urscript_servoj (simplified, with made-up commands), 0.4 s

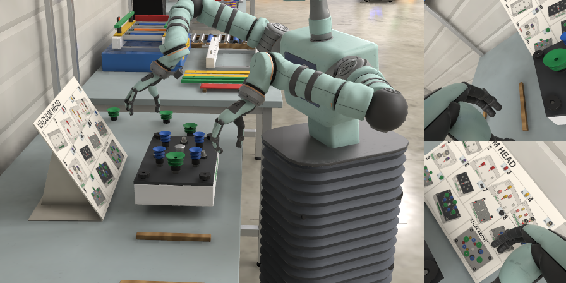R joints 115 62 -102 111 -134 77 -110, 553 -157 178, 0 0 -100, 98 -18 0, 65, tips 12 0 105, 20 78 106, 6 78 105. L joints 62 86 -35 128 99 -102 99, 472 289 218, 0 0 -100, -99 -17 0, 43, tips 13 -12 104, 20 -67 105, 5 -67 105. Torso joints 218. Base. Camera 1005 1497 750, -35 -86 -37, -93 38 0
right: servoj([2.0055, 1.0812, -1.7833, 1.9312, -2.3433, 1.3489, -1.9225])
right: rq_move(49)
right: set_thumb([0.012, 0.000, 0.105])
right: set_index([0.020, 0.078, 0.106])
right: set_middle([0.006, 0.078, 0.105])
left: servoj([1.0760, 1.5022, -0.6043, 2.2362, 1.7358, -1.7844, 1.7285])
left: rq_move(119)
left: set_thumb([0.013, -0.012, 0.104])
left: set_index([0.020, -0.067, 0.105])
left: set_middle([0.005, -0.067, 0.105])
set_torso([0.218])
set_base([0.000, 0.000, 0.0000])

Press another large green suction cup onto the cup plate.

right: servoj([1.9621, 1.2463, -1.8563, 1.9552, -2.4111, 1.4053, -1.8347])
right: set_index([0.020, 0.079, 0.106])
left: servoj([1.0771, 1.5014, -0.6053, 2.2363, 1.7359, -1.7864, 1.7297])
left: set_thumb([0.012, -0.012, 0.104])
left: set_middle([0.005, -0.068, 0.105])
set_base([0.000, 0.000, -0.0002])
